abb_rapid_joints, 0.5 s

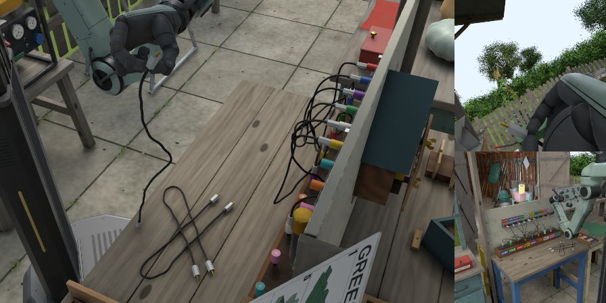R joints 45 18 124 -85 -89 102, 230 -508 546, -10 -95 -30, -95 0 32, 0, tips 22 43 129, 25 63 131, 8 52 85, -14 49 76. Torso joints 822. Base. Camera 163 -1175 980, 21 70 -68, 96 -29 0
MoveAbsJ [45.1,18.1,124.2,-84.7,-89.5,101.7], vmax, fine, tool0;
g_MoveTo 0.0;
Set_thumb [21.8,43.0,128.6];
Set_index [25.1,62.7,130.7];
Set_middle [8.1,51.9,84.9];
Set_ring [-13.5,49.0,76.3];
Set_torso [822.1];
Set_base [0.0,0.0,0.0];

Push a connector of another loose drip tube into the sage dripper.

MoveAbsJ [48.3,23.8,106.8,-82.6,-85.9,113.2], vmax, fine, tool0;
g_MoveTo 0.3;
Set_thumb [22.9,47.8,126.7];
Set_index [25.7,58.2,128.0];
Set_middle [8.0,52.1,84.8];
Set_ring [-13.6,49.0,75.6];
